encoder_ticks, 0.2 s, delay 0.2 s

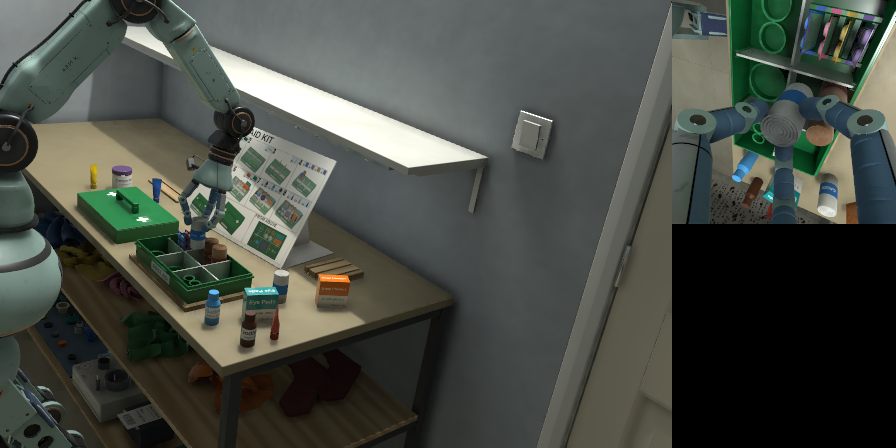R joints 9 28 108 -5 55 15, 376 -86 125, -32 -5 -95, 89 -36 -28, 31, tips 0 -23 146, 21 11 147, -21 12 146. Torso joints 286. Base. Camera -406 -1406 779, 63 68 -38, 77 -63 14
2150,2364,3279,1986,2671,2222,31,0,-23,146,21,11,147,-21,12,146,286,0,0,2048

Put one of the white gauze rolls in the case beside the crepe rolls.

2151,2423,3287,1984,2600,2226,16,0,-19,145,15,8,145,-15,9,144,286,0,0,2048
